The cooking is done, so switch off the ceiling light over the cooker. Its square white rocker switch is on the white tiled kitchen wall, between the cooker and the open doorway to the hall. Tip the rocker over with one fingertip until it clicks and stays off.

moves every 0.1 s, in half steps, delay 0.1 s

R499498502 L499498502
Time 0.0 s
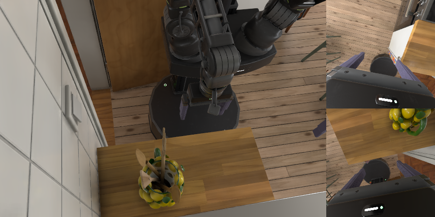C563 R539694350500600500401500483110e518609430 L641694338500600500401500484110e630618422

R497486501495504501500
R494468499489508503500
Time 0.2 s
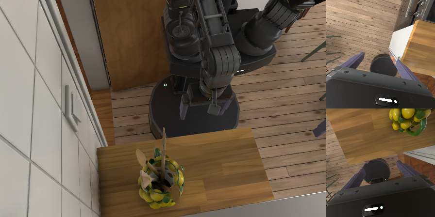C563 R538693350500600500401500484110e518609430 L641694338500600500401500484110e630618422

R492452498484512504500e487498532
R488440493477518508500e529492551
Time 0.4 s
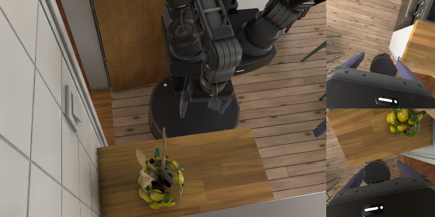C563 R537688349498600493401497489110e514609434 L641694338500600500401500484110e630618421

R483428490474520508500e561492562
R476422489472522509500e574498563
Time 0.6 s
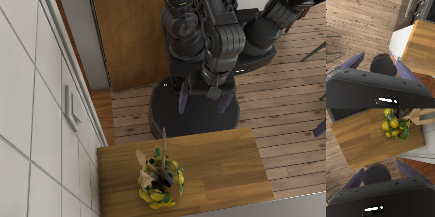C563 R536682348495599485400494495110e517609438 L641693338500600500401500484110e630618421

R471422486472524509500e567504557 L501500503
R463422484472524509500e564508546
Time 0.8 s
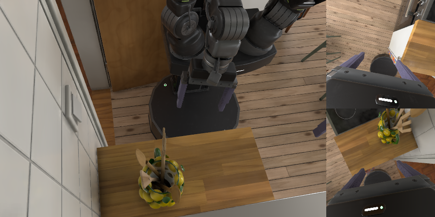C563 R533673346490596475401491505110e525608445 L641694338500600500401500484110e630618421

R455424481472522509500e564512537
R452430479469522510500
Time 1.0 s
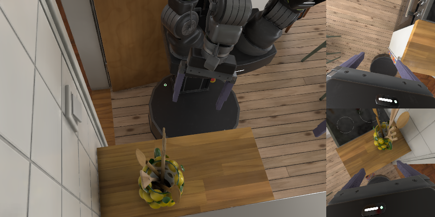C563 R529665344485593466402489515110e531609450 L641694338500600500401500484110e630618421

R447434476469522510500
R439440477472522509500
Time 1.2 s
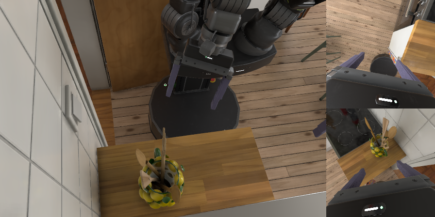C563 R524657342478588457404488524110e538610454 L641694338500600500401500484110e630618421

R432446475472524509500
R428452473469524510500
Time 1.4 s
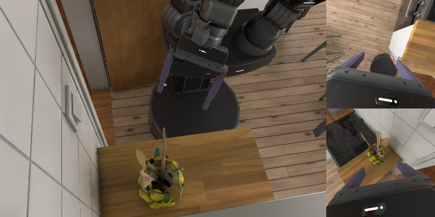C563 R517651339472582450407488534110e541611455 L641694338500600500401500484110e630618421

R426460472469524510500
R424466473469522510500
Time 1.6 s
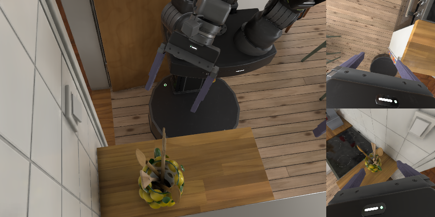C563 R509646335464575444411490544110e544612455 L641694338500600500401500484110e630618421

R424472473471522511500 L499498502
R427480474472522509500e525506480
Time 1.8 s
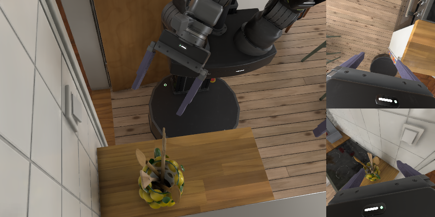C563 R500643332457567439415492552110e548613455 L641694338500600500401500484110e630618421

R432486477475518507500e522506478
R444490482480514507500e519506479
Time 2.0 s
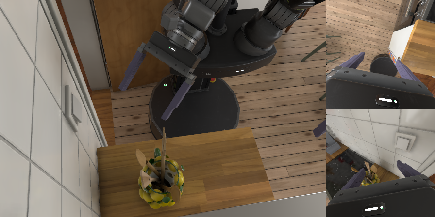C563 R491640328449558437421496561110e551614451 L641694338500600500401500484110e630618421

R457494487483512506500e513504482
R471496490488510505500e510502487
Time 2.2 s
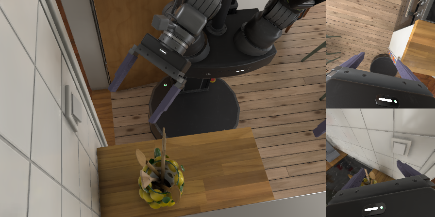C563 R486640326444553436424498565110e553615449 L641694338500600500401500484110e630618421

R481498496492506502500e508502491
Re505502496
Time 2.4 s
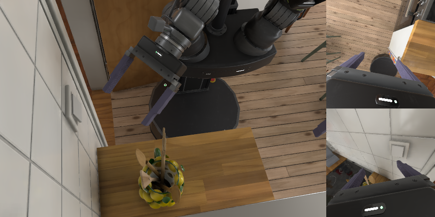C563 R484640326442551436425499566110e553615448 L641694338500600500401500484110e630618421

hold
hold
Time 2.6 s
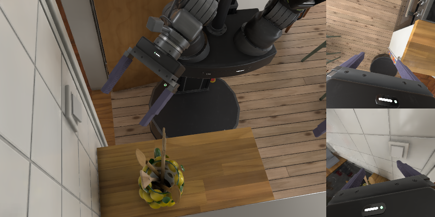C563 R484640325442550435425500567110e554615448 L641694338500600500401500484110e630618421

hold
hold
R500498504
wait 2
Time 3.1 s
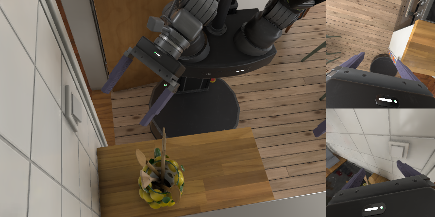C563 R484640326442550435425500567110e554615448 L641694338500600500401500484110e630618421

R499498502
hold
R497500501
R488512489
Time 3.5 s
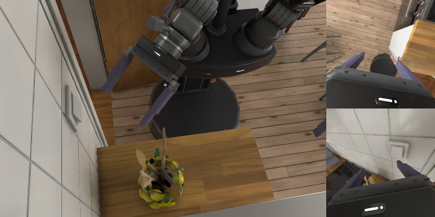C563 R484639326442550435425500567110e554615448 L641694338500600500401500484110e630618421

R473528471
R457534462
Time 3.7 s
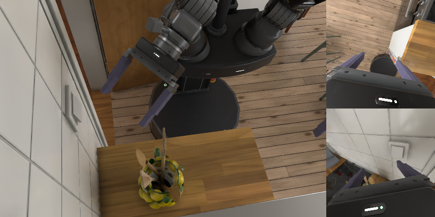C563 R483641324442550435425500566110e553615447 L641694338500600500401500484110e630618421

R452532463
R459522474
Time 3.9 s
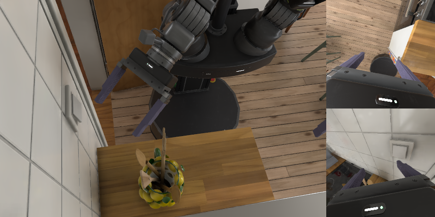C563 R478645320442550436426500567110e551614441 L641694338500600500401500484110e630618421

R470510488
R480504495
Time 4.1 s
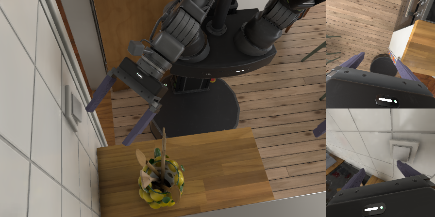C563 R474647316442550436426500567110e549613437 L641694338500600500401500484110e630618422

R485500498
hold
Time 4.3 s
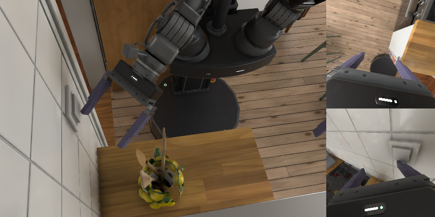C563 R471648315442550435425500567110e547612436 L641694338500600500401500484110e630618422

R495498501
hold
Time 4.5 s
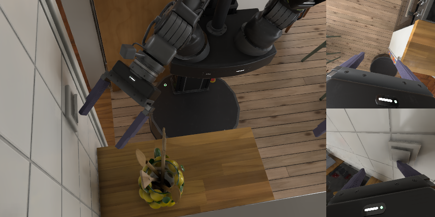C563 R471648315442550435425500567110e547612436 L641694338500600500401500484110e630618422

hold
hold
Re488496505
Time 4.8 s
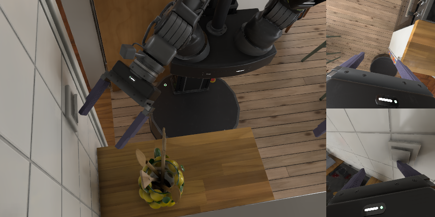C563 R471648315442550435426500567110e547612435 L641694338500600500401500484110e630618422

Re476492509
Re471490511
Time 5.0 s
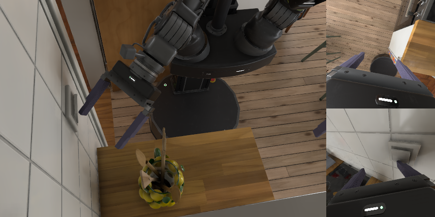C563 R471648315442550436426500567110e546612436 L641694338500600500401500484110e630618421

Re466490511
R511494509
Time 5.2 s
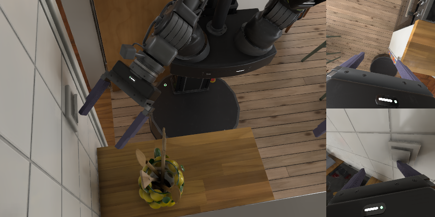C563 R471648315442550436426500567109e542611438 L641694338500600500401500484110e630618421

R533488519e506500526
R553474537
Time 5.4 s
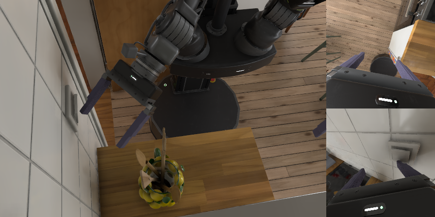C563 R472647316442550435426500567110e542611439 L641694338500600500401500484110e630618421

R564458557
R562450565
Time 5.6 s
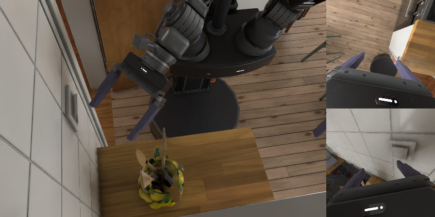C563 R479644321442550435425500567110e544611444 L641694338500600500401500484110e630618421

R553452565
R540460555
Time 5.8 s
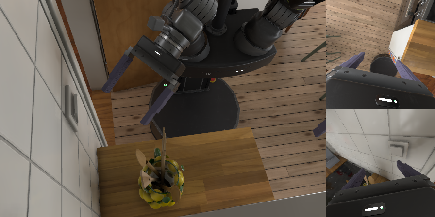C563 R485639328442549435425500566110e547612452 L641694338500600500401500484110e630618421

R527468541e497508537
R516480525e490502522
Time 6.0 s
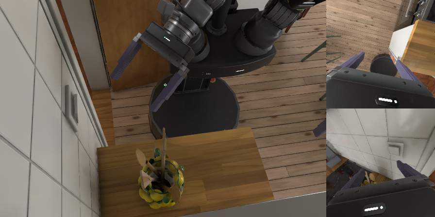C563 R490634334442549435425500566110e548614460 L641694338500600500401500484110e630618421

hold
R500498504
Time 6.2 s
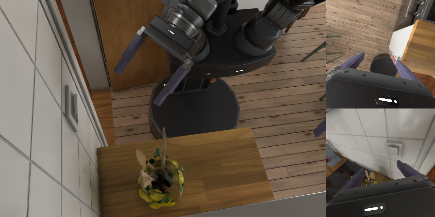C563 R491633335442550435425500566110e547614461 L641694338500600500401500484110e630618421

hold
hold
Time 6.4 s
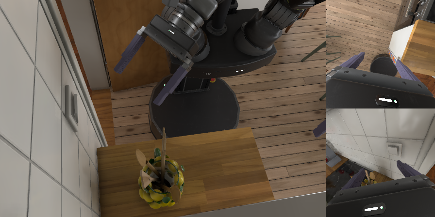C563 R491633335442550435425500566110e547614461 L641694338500600500401500484110e630618421

hold
hold
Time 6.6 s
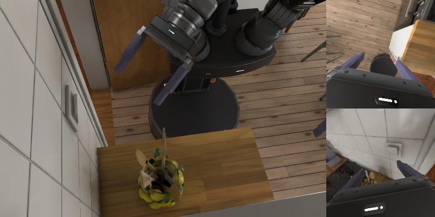C563 R491633335442550435425500567110e547614461 L641694338500600500401500484110e630618421

hold
hold
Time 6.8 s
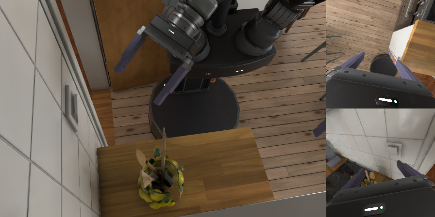C563 R491633335442550435425500567110e547614461 L641694338500600500401500484110e630618421

hold
hold
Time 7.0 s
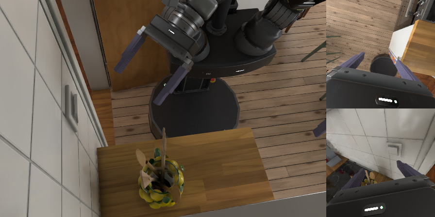C563 R491633335442550435425500567110e547614461 L641694338500600500401500484110e630618421

done
